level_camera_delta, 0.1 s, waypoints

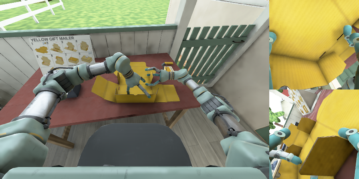R 99 455 532, -97 19 18, 19 98 -3, 105, tips 0 -60 147, 53 31 147, -52 30 147. L 40 459 393, 46 89 1, 33 -18 93, 142, tips 0 82 146, 75 -43 145, -72 -41 146. Base. Head 0 49. Camera 513, 0 75 66, 100 0 0

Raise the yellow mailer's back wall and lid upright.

R500480480501498500489i500500500m500500500 L497511500500499496499t500500500i507494496m507506503 B500500500 E500495
